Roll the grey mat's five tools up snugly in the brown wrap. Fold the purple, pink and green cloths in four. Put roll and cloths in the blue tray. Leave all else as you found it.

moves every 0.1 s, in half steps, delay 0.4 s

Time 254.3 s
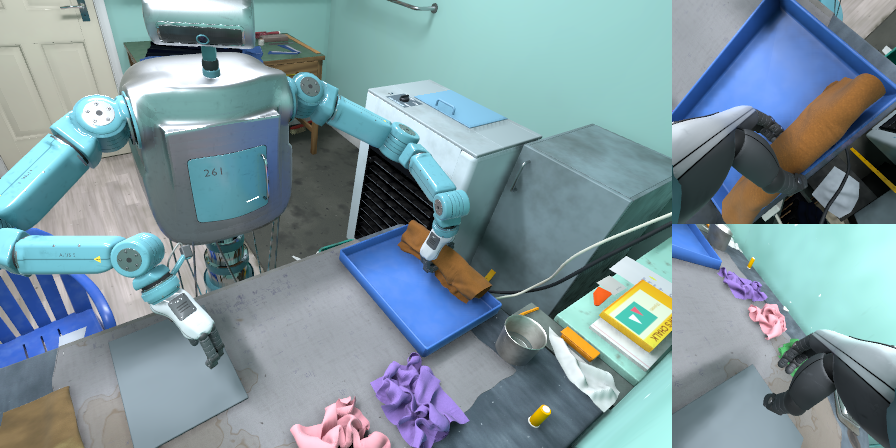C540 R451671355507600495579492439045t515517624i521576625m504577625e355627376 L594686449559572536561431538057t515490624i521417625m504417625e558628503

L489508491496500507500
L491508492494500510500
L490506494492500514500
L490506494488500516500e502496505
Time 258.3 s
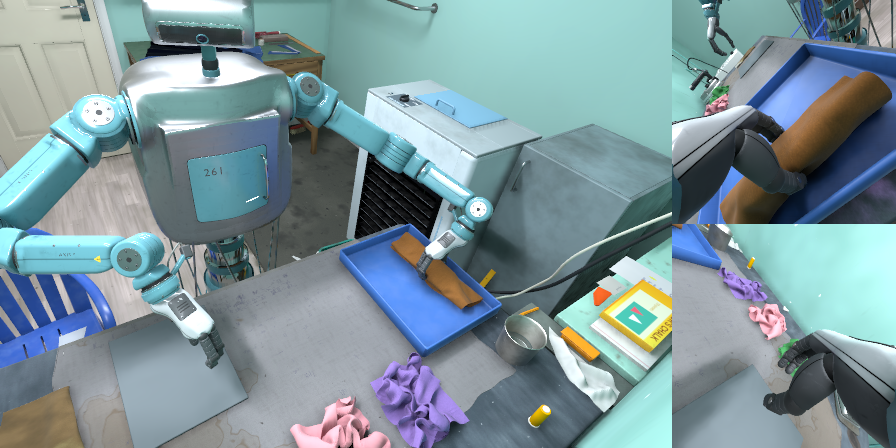C540 R451671355507600495579491439045t515517624i521576625m504577625e356626376 L588697445503600502585496553053t516488624i521419625m504420626e555632495

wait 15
L500486500503500495500
L502470501508500491500
L503462502511500485500
L503464502511500481500
L503468502513500477500
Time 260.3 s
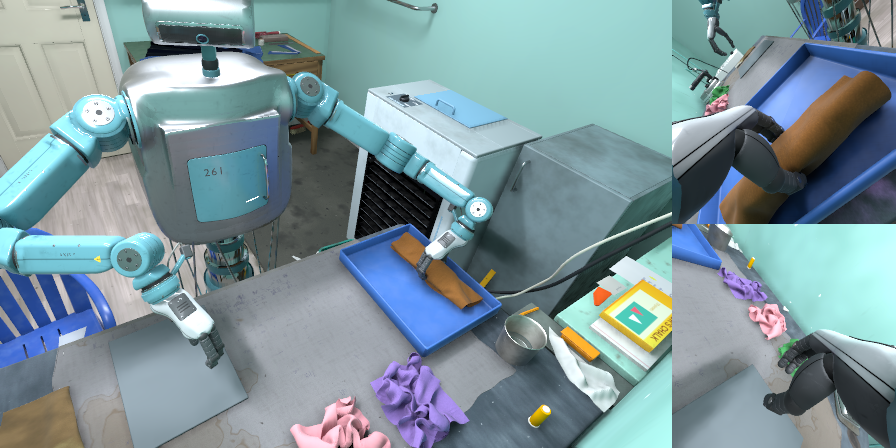C540 R451671355507600495579492439045t515517624i521576625m504577625e356626376 L588697445503600502585496553053t516488624i521420625m504420625e555632495

L504470505515500477500
L507474504516500475500
L507478504516500475500
L505484503516500475500
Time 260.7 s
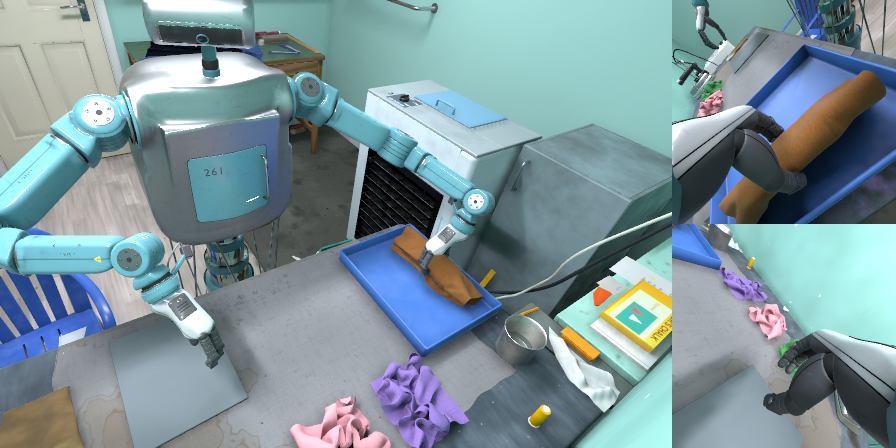C540 R451671355507600495579492439045t515517624i521576625m504577625e355626376 L589691446514599509584484552053t516487624i521419625m504420625e557629501

L505488503516500475500
L505490503515500474500
L503490502515500474500
L503492502516500475500
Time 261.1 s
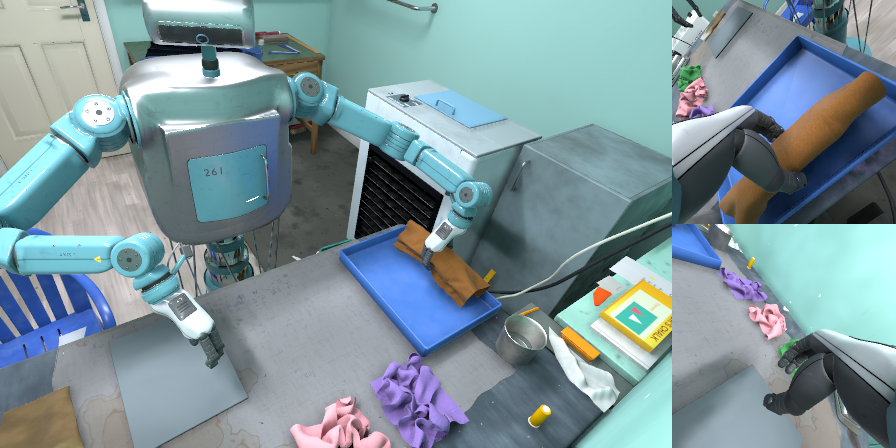C540 R451671355507600495579492439045t515517624i521576625m504577625e355626376 L591685447531593520579463549052t516487624i521419625m504420625e558627504

L503494502516500475500
L503496502516500475500
L503498504516500475500t500485498m500508499e501496489
L502498501516500475500t500489498i499510499m500508500
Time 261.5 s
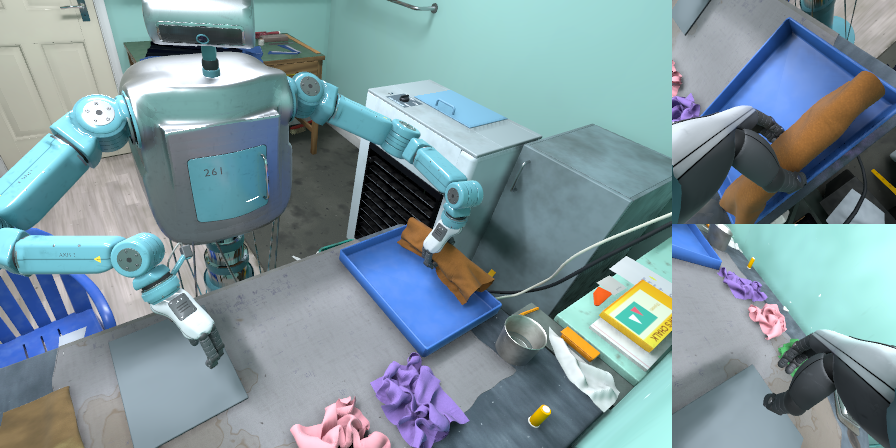C540 R451671355507600495579492439045t515517624i521576625m504577625e356626376 L593683448548582530570443544052t516487624i521419625m504420625e558626505

L502500501516500475500t499508501i500497501m500499501
L502504501515500477500t499510502
L502504501509500484500
hold
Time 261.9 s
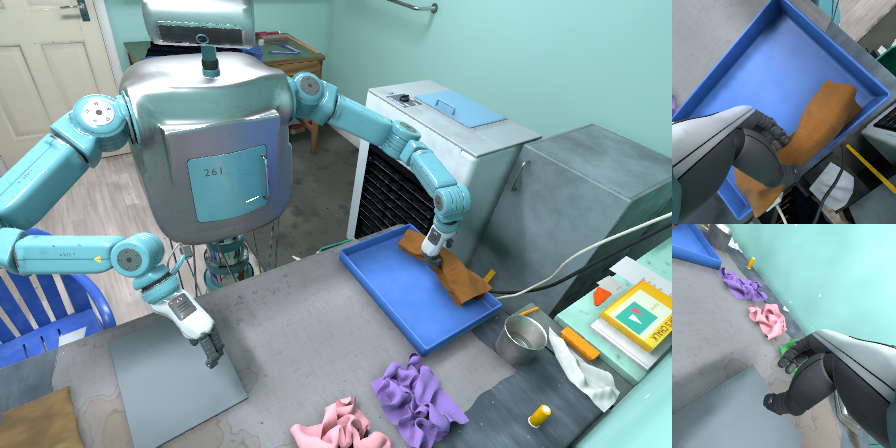C540 R451671355507600495579492439045t515517624i521576625m504577625e356626376 L594681449562568539557427536030t516473623i521429624m504427624e558625503

hold
L500500500
hold
hold
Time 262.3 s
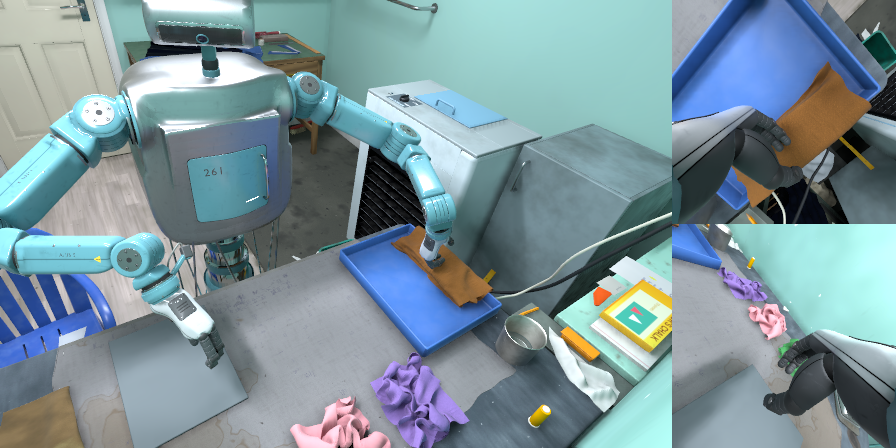C540 R451671355507600495579492439045t515517624i521576625m504577625e356626376 L595681449572553545545415528038t515479624i521427625m504426625e558626500

hold
hold
hold
hold
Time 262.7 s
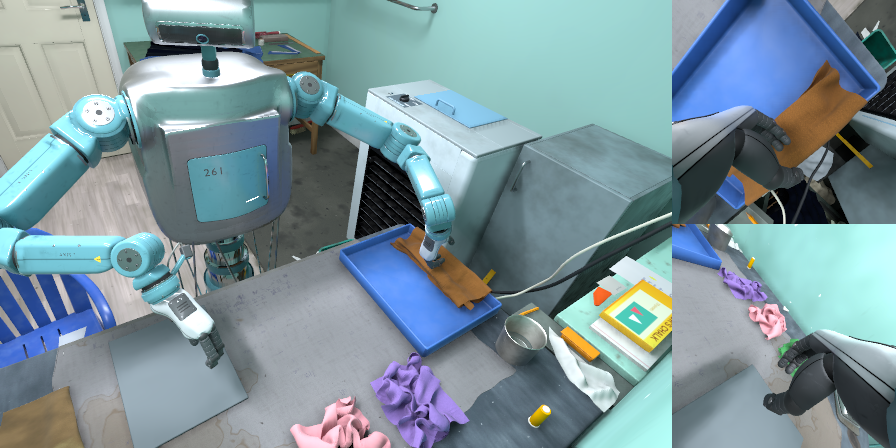C540 R451671355507600495579492439045t515517624i521576625m504577625e356626376 L595681450572553545544415528039t515481624i521426625m504426625e558626500

hold
hold
hold
hold
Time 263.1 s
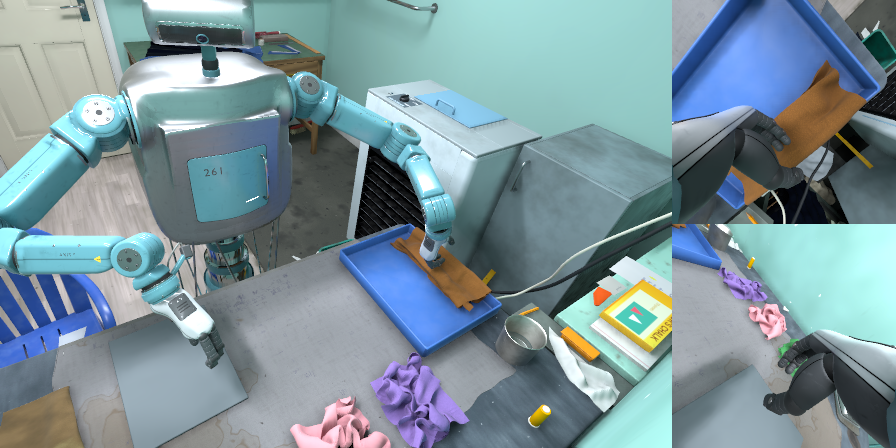C540 R451671355507600495579492439045t515517624i521576625m504577625e356626376 L595681450572553545544415528039t515481624i521426625m504426625e558626500

hold
hold
hold
hold
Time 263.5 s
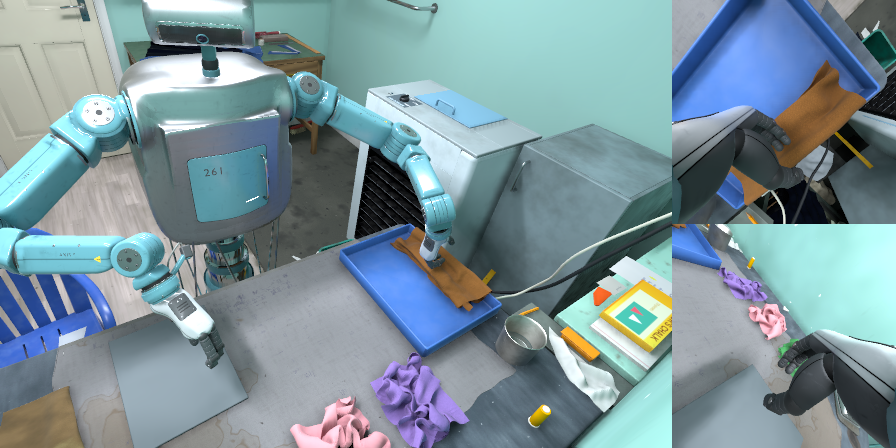C540 R451671355507600495579492439045t515517624i521576625m504577625e355626376 L595681450572553545544415528039t515481624i521426625m504426625e558626500

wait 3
L498498499496500507500t500504500i500496500m500496500
L497494498492500514500t500509500i500490500m500491500
L495494497486500522500t500514500i500486500m500486500
L493494496483500527500t500514500i500486500m500486500
L495494497481502530500
L495494497481502530500
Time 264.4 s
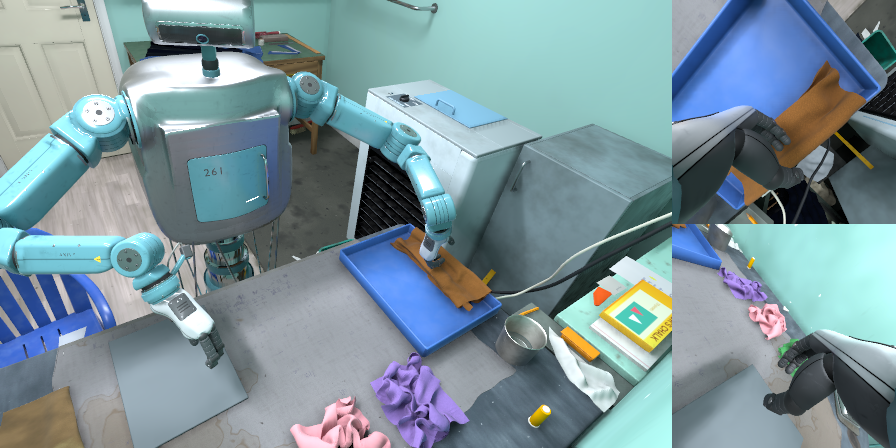C540 R451671355507600495579492439045t515517624i521576625m504577625e355626376 L595681449571554545546416529041t515481624i521425625m504425625e558626500

L496496500481500533500
L497498498481500533500
L498502499481500530500
L500504500479500529500
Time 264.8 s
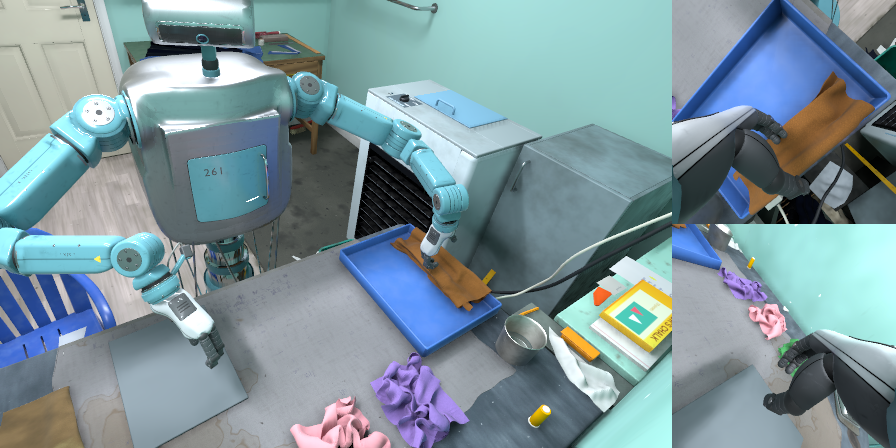C540 R451671355507600495579491439045t515517624i521576625m504577625e355626376 L593680448560571537560430538072t515496625i521409625m504409625e559625503

L500508500481500530500
L500512500482500529500
L500512500485500523500
L502508501488500516500
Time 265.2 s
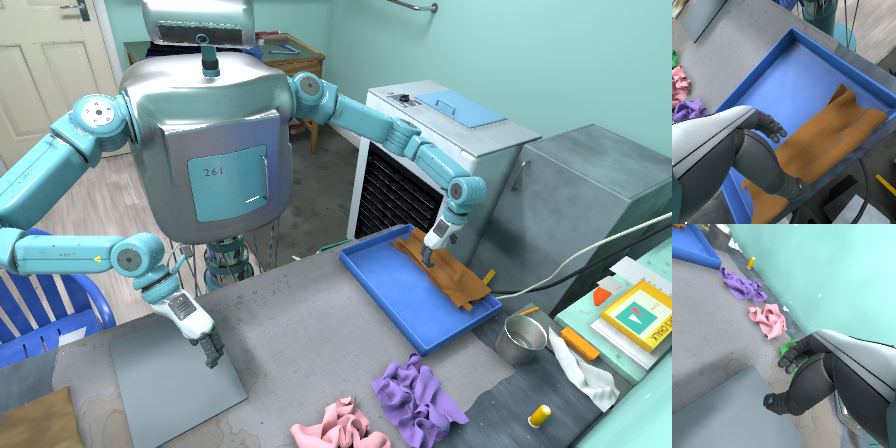C540 R451671355507600495579492439045t515517624i521576625m504577625e355626376 L591681448541588526575452546075t515498624i521408625m504408625e559624505

L500504500495500509500
hold
hold
hold
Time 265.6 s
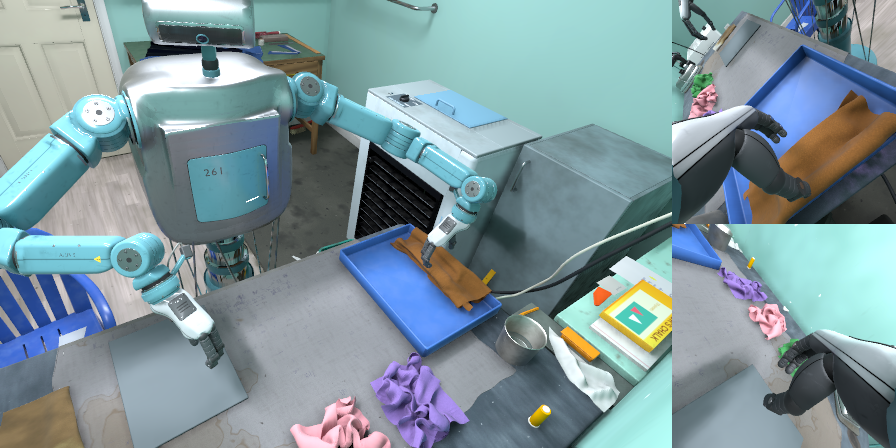C540 R451671355507600495579492439045t515517624i521576625m504577625e355626376 L591683447522597513582475551075t515498624i521408625m504408625e558626504

L498516499499500502500
L495530497498500503500
L493536496497500505500
L495532497496500507500
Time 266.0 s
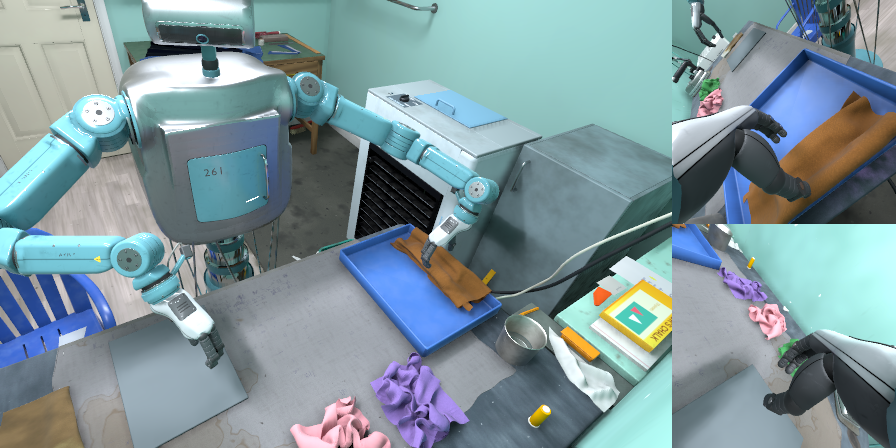C540 R451671355507600495579492439045t515517624i521576625m504577625e355626376 L591683447518598511583479552075t515498624i521408625m504408625e558626504

L497526498496500507500
L498520499497500505500
L500520500497500505500
L499526502496500507500
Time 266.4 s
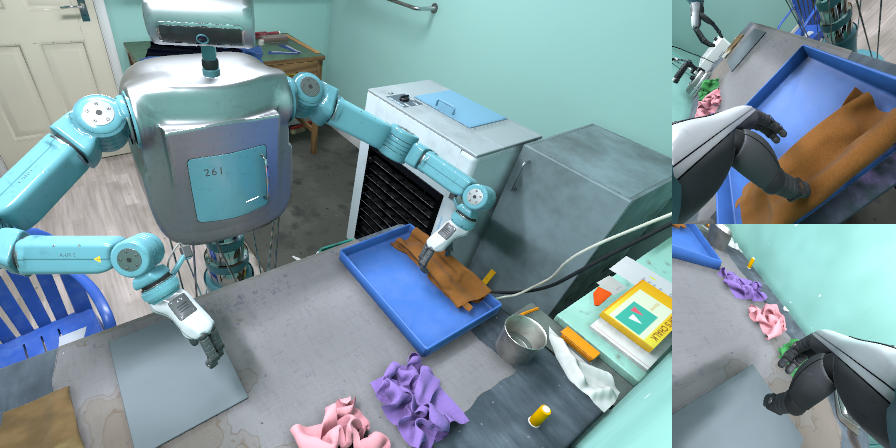C540 R451671355507600495579492439045t515517624i521576625m504577625e356626376 L589689446515598509584482552075t515498624i521408625m504408625e557628502

L497530501495500509500t501493501
L496534500497500510500t502489501
L498518499496500507500t502490501
Lt500498500
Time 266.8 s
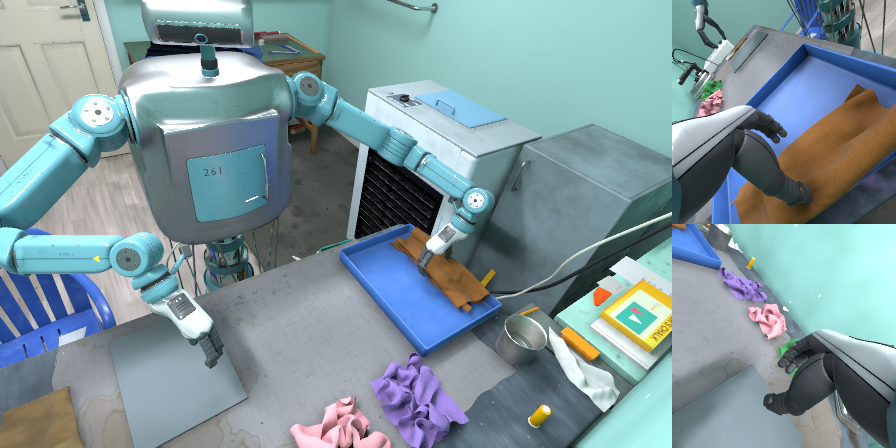C540 R451670355507600495579491439045t515517624i521576625m504577625e355626376 L589691446513599507584486553081t514505624i521408625m504408625e557629500

L499498502t500502500
hold
hold
L498504499498500503500t500501500
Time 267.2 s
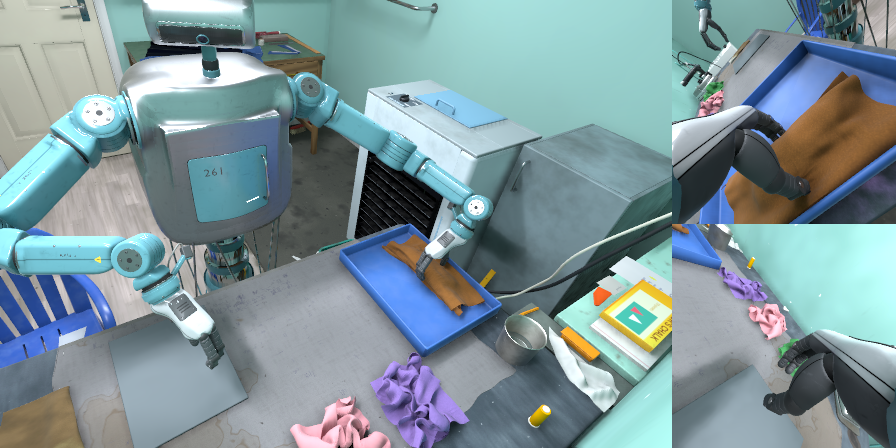C540 R451671355507600495579492439045t515517624i521576625m504577625e356627376 L589696446508600505584490553073t516496624i521408625m504408625e556631498

L495510497497500505500
L492512493496500507500
L491514492495500509500
L490514494
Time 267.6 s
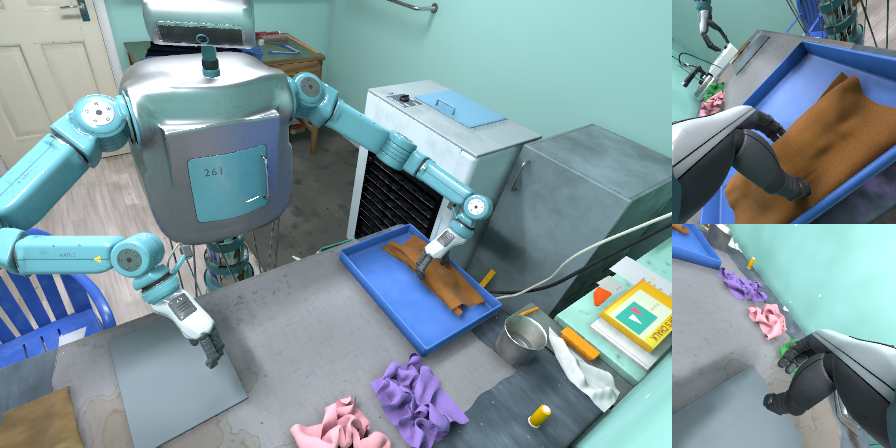C540 R451671355507600495579491439045t515517624i521576625m504577625e355626376 L589696446508600504584491553074t515497625i521408625m504408625e556631498

L492516498497502505500t499494501
L494516499t498492501
Lt498490501
Lt498489501
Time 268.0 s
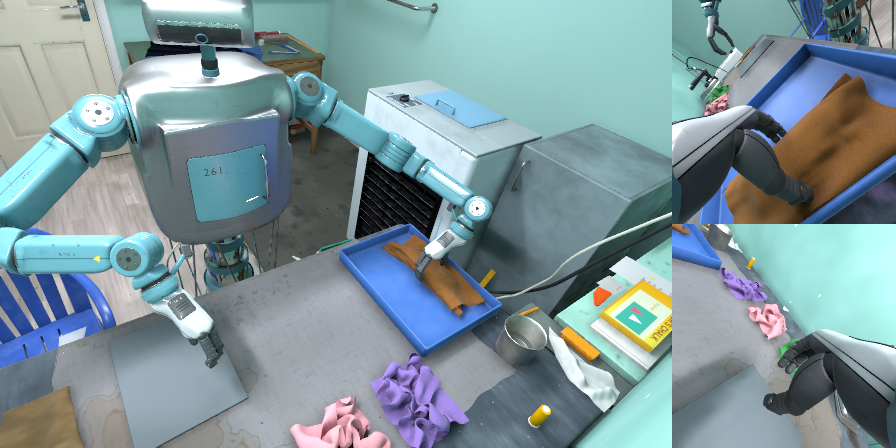C540 R451670355507600495579491439045t515517624i521576625m504577625e356626376 L588697445504600502584496554080t516504624i521408625m504408625e555632496

L494514499t498488501
L492508498t498488501
L488504493t498488501
L483504490t499488501
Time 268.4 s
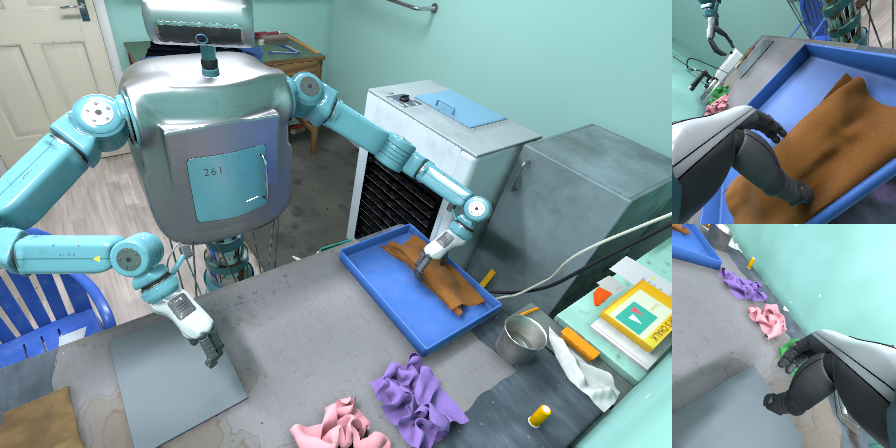C540 R451671355507600495579491439045t515517624i521576625m504577625e356626376 L587697445504600502585496553081t516504624i521408625m504408625e555632496

L479506488
L476506486t500491501
L474506485t501492501
L472508484
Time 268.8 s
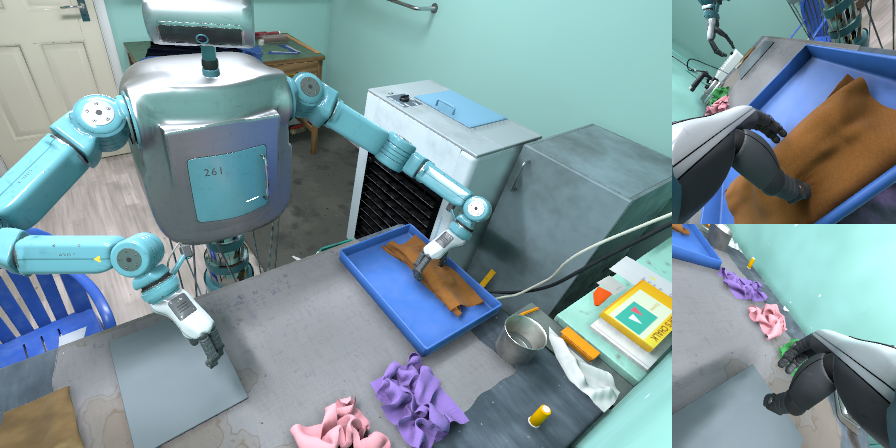C540 R451671355507600495579491439045t515517624i521576625m504577625e356626376 L586696444504600501585496553075t514499624i521408625m504408625e555632497

L474508485t502493501
L474508485
L476508489500500504500t503493500
L483508493
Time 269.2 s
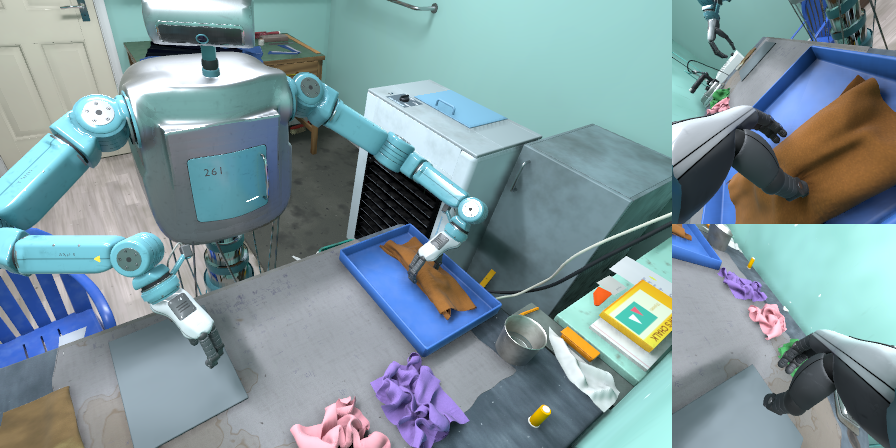C540 R451670355507600495579491439045t515517624i521576625m504577625e355626376 L582696441503600501585497553073t513497625i521408625m504408625e555633499

Lt503493500
L496508500t503493501
Lt503493501
L497506501t504497501i500496500m500497500
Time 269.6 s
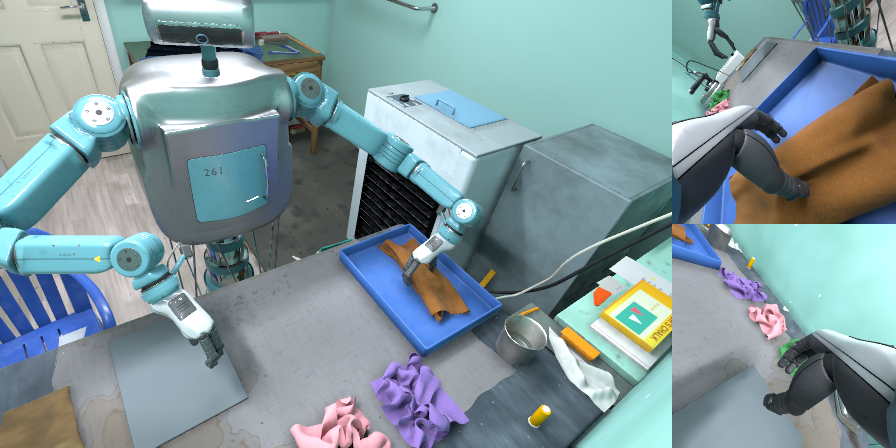C540 R451671355507600495579491439045t515517624i521576625m504577625e356626376 L578696439503600501585497553074t513497624i521408625m504408625e554634500

L499500502502500501500t504504501i500491500m500491500e503492502
L501494503504502497500t504511500i500490500m500486500
L503488502502502497500t503513498i500492499
L503486502502504497500t499510498i500495499
L507488504501504498500
L510492506501506498500t498502499
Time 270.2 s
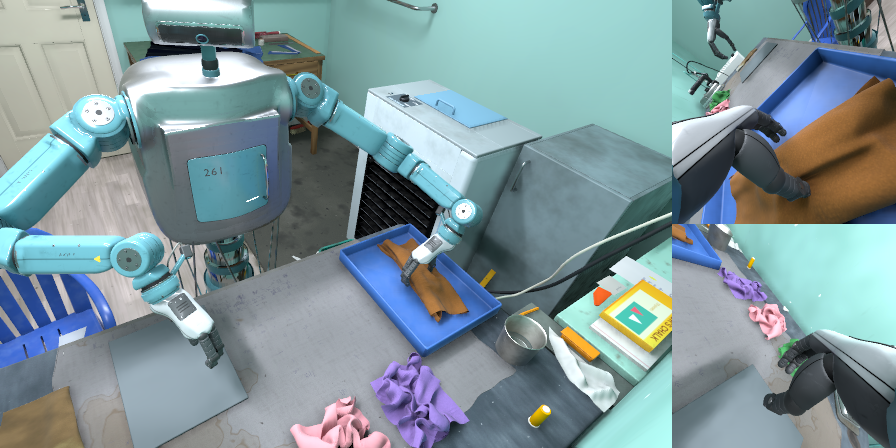C540 R451671355507600495579491439045t515517624i521576625m504577625e355626376 L577696438503600502585496553079t515498625i521403625m504404625e555634500

L513496510500506500500
L512500511498508503500
L512502511497508505500t499500500
L511506509497506505500
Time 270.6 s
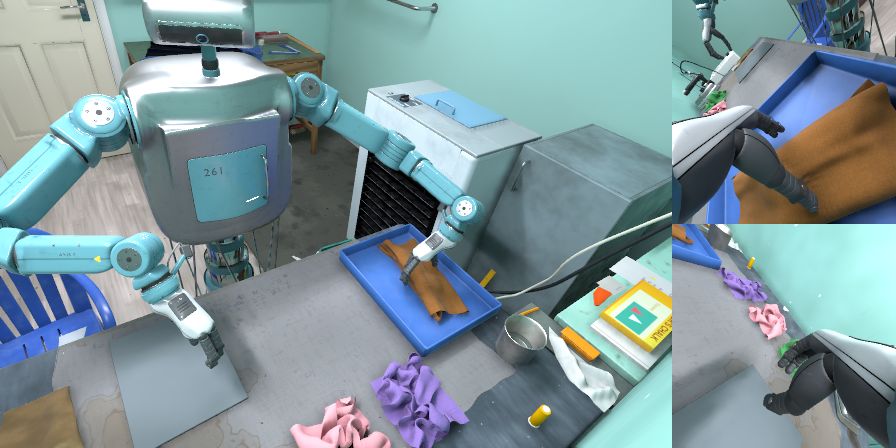C540 R451670355507600495579491439045t515517624i521576625m504577625e355626376 L578693439506600503586493550096t517512623i521395625m504394625e555632500

L509510508497504505500
L506514506497504505500
L503516504498502503500
L502520501500500504500
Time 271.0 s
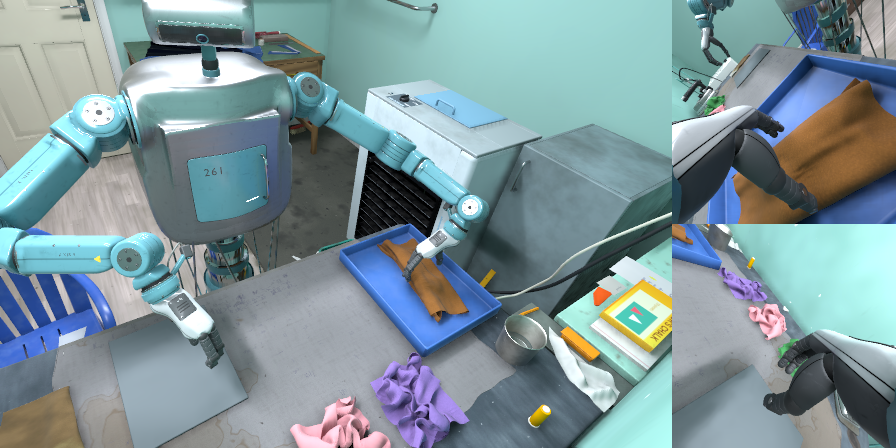C540 R451671355507600495579491439045t515517624i521576625m504577625e355626376 L581693441504600502589495546096t516512623i521395624m504394625e556632499

L502522501
L500518500499500502500
L500510500
hold
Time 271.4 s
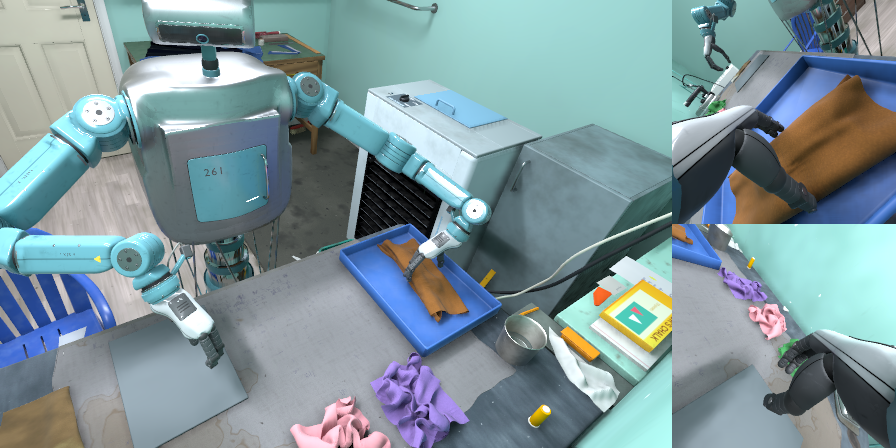C540 R451671355507600495579492439045t515517624i521576625m504577625e355626376 L582695442500600500590500544096t515512623i521395624m504394625e555632495

hold
hold
hold
hold
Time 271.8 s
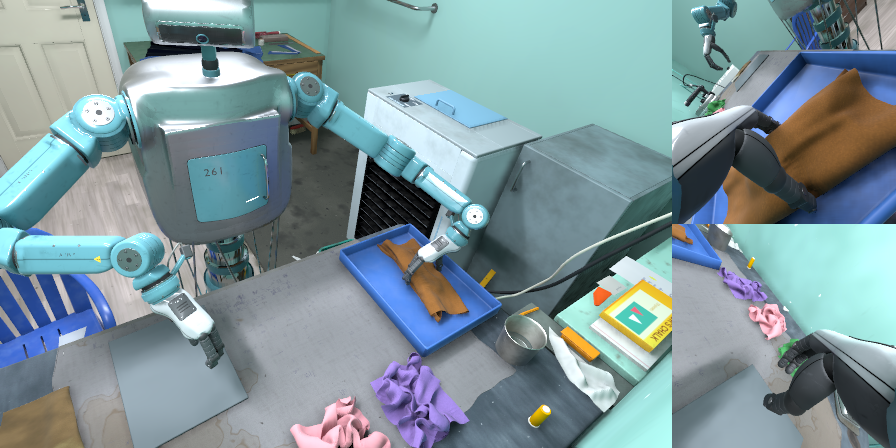C540 R451671355507600495579492439045t515517624i521576625m504577625e355626376 L582699442499600499590502544096t515512623i521394624m504394625e554633492

hold
hold
hold
hold
hold
hold
hold
Li499499500
hold
hold
hold
Li501500500
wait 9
L498500499t500496501i500504501m500505500
Lt500492501i500507501m500503500
L497500498t500492501i500508501m500505500
L497500498499500502500t500492500i500507500m500508500
L497500498t500493500i500506500m500511500
Lt500493500i500506500m500506500
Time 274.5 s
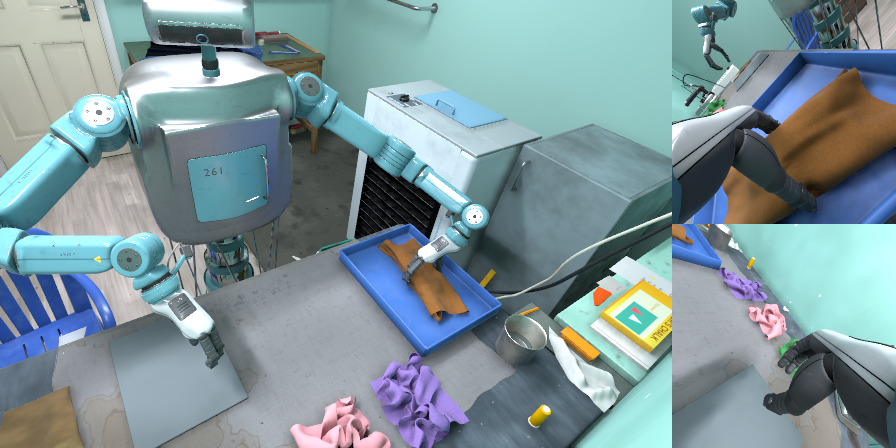C540 R451671355507600495579492439045t515517624i521576625m504577625e355626376 L582699442499600499590501544096t515511623i521395624m504395625e554633492

L497500498t500493500i500506500m500505500
L496500500t500493500i500508500m500507500
Lt500493500m500511500
L498502499499500502500t500493500i500506500m500505500
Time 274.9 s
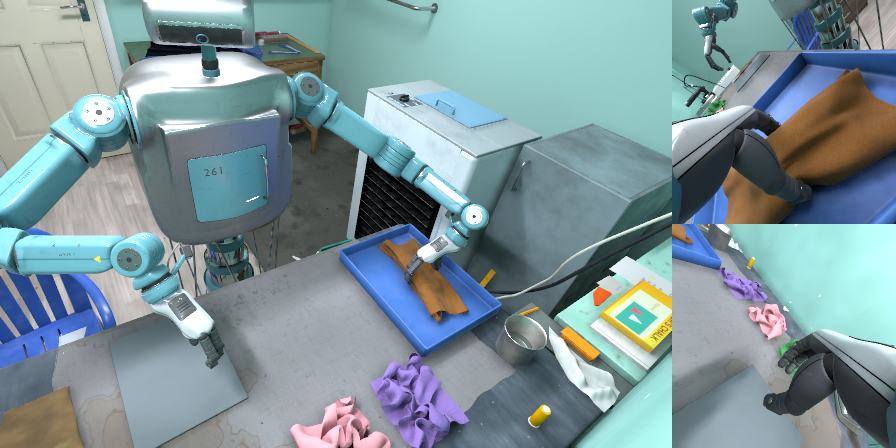C540 R451671355507600495579492439045t515517624i521576625m504577625e355626376 L581699442498600499590502544081t515501624i521405625m504404625e554633492

Li500506500m500505500
L498502499t500498500i500506500m501500500
Li500506500
Lt500497501m500499500
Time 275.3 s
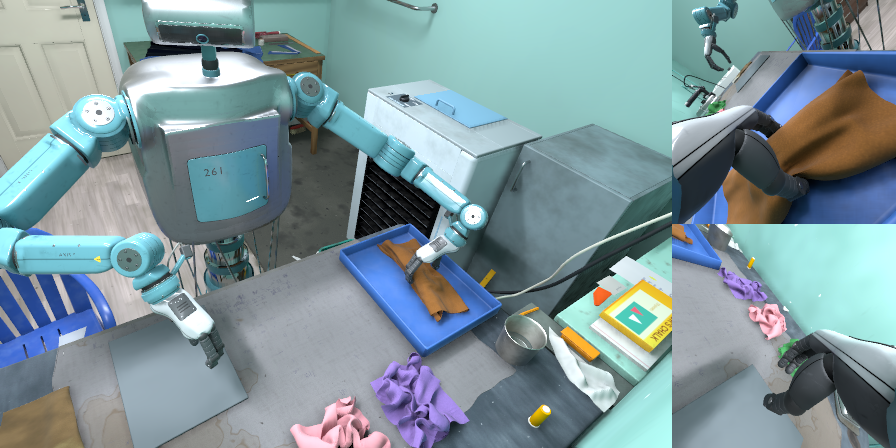C540 R451671355507600495579492439045t515517624i521576625m504577625e355626376 L581699442498600499590502544068t515495624i521413625m504412625e554633493

Lt500494501i500503500m500501500
Lt500487500i500507500m500504499
Lt500481500i499510500m500506500
Lt501480499i499512499
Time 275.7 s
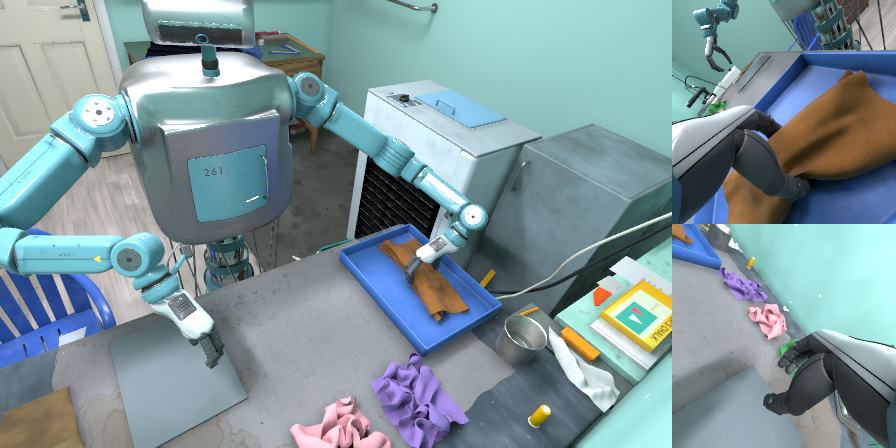C540 R451671355507600495579491439045t515517624i521576625m504577625e355626376 L580699441497600499590503544068t515497624i521415625m504413625e554633493

hold
L500502500m500505499
Lt501481499
hold
Lt501481499i500511500m500504500
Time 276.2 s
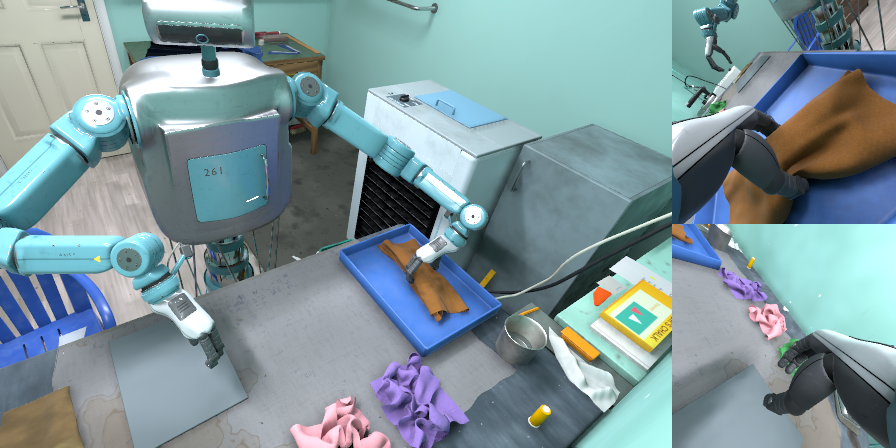C540 R451671355507600495579491439045t515517624i521576625m504577625e355626376 L580699442498600499590503544064t515494624i521415625m504415625e554633493

Lt501482498i500510500m500504500
Li500510500
Lt501481498i500511499m500503500
hold
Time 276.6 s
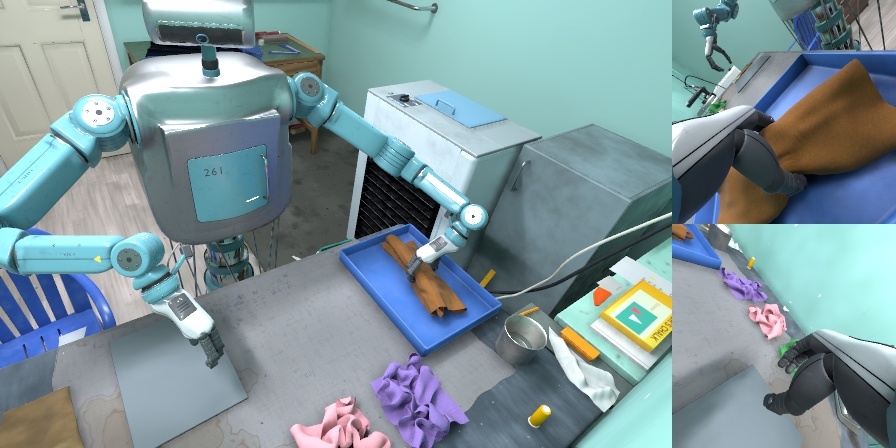C540 R451671355507600495579491439045t515517624i521576625m504577625e356626376 L581699442498600499590503544055t515490624i521420624m504419624e554633493

Lm500502500
Lt502481497i499509499m500503499
Lt501486497i499508499m500505499
Lt501488498i500508500m500505500
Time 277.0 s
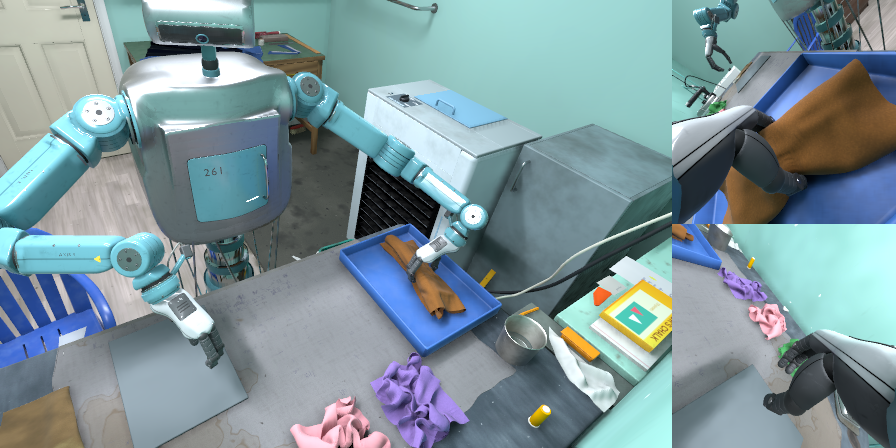C540 R451671355507600495579491439045t515517624i521576625m504577625e355626376 L581699442498600499590503544052t515489625i522422625m505423625e554633493

Lt501490498i500507499m500505500
Lt501492499i500505499m500505500
Lt501492499i500506499m500505500
hold
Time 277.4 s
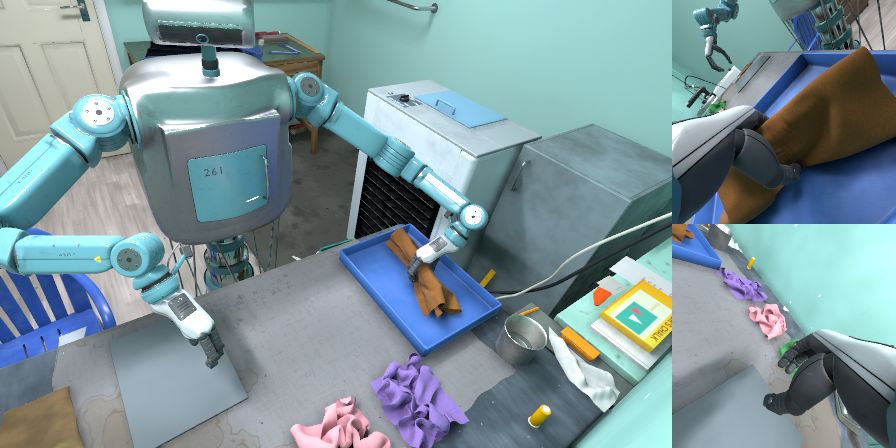C540 R451671355507600495579492439045t515517624i521576625m504577625e355626376 L580699442497600499590503544026t516472622i521434624m505427624e554633493

L500488500t501491498i500508499m500504500
L498474499500498500500t501490497m500504499
L499466497500496500500t501489497i499509498m500504499
L497462496500494500500m500504499
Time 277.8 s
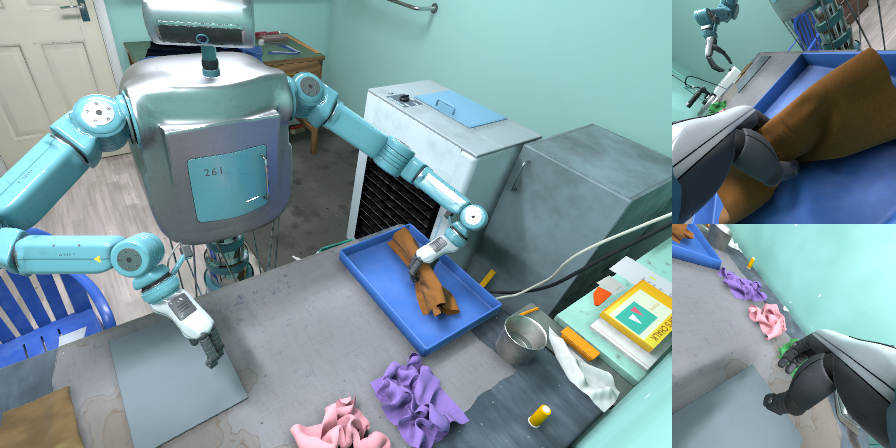C540 R451671355507600495579491439045t515517624i521576625m504577625e355626376 L580699442497600499590503544019t516469623i521436624m505432624e554633493

L496458495499492502500
L491456495499490502500i500509497m500504499
L486454492499488502500t501488497
L477454487499484502500
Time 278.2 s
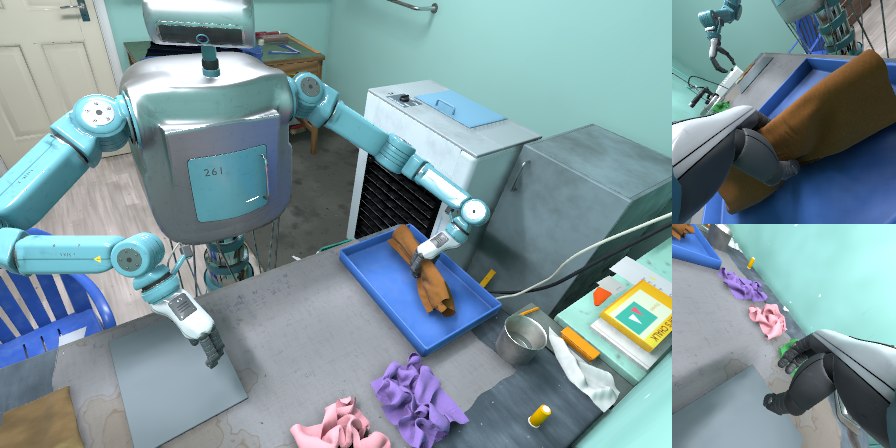C540 R451671355507600495579492439045t515517624i521576625m504577625e355626376 L580694441497600499589503545018t516468623i521437625m505434624e555633496

L471462482499478502500
L466474479498476503500i499509498m500504499
L461486476498474503500e498498536
L457494474499472502500e498498536
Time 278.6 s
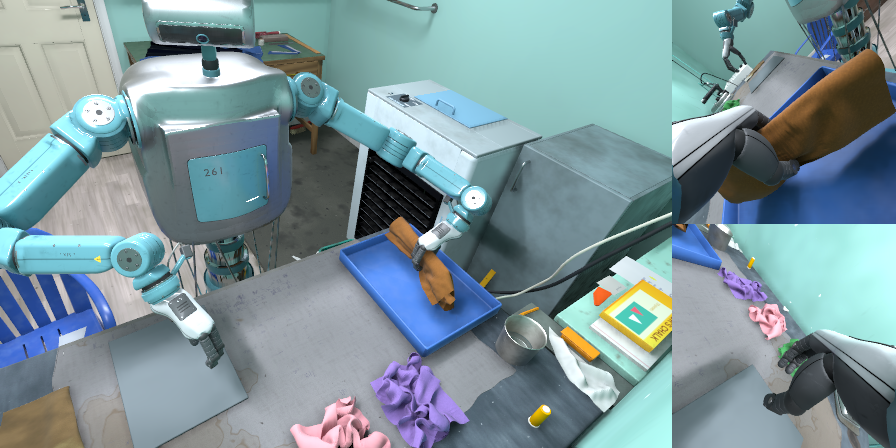C540 R451671355507600495579492439045t515517624i521576625m504577625e355626376 L578686440497600498586504551017t516469623i521438625m504435624e556631501

L455498474499472502500t501487496i499510497m500504499e497500533
L456498473496474503500
L454496472496474503500t502486496
L454498472497472501500
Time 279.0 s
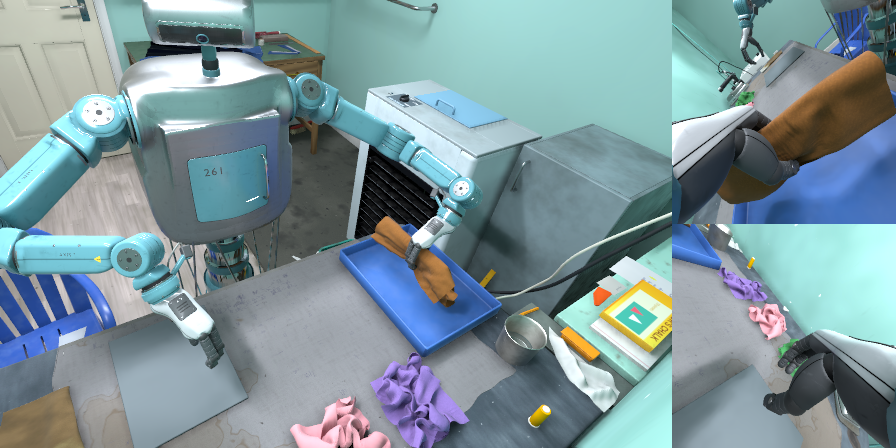C540 R451671355507600495579492439045t515517624i521576625m504577625e355626376 L570680435496600497574505567017t515469623i521438625m504436625e556630509

L453498474499472502500
L451498473499472502500
L450498470497472501500
L450500470497472501500
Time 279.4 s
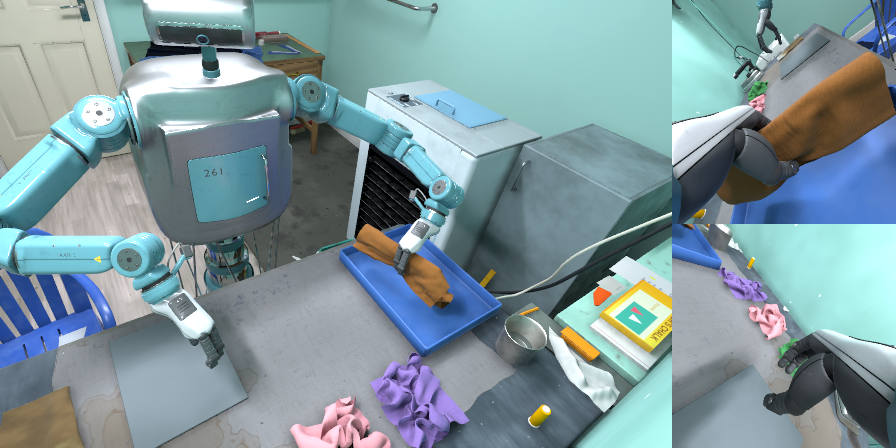C540 R451671355507600495579492439045t515517624i521576625m504577625e355627376 L562680430496600495562507579017t514469623i521438625m504436625e556631515

L451498473497474501500
L451498473497474501500
L451498473496472503500
L454500472496472503500
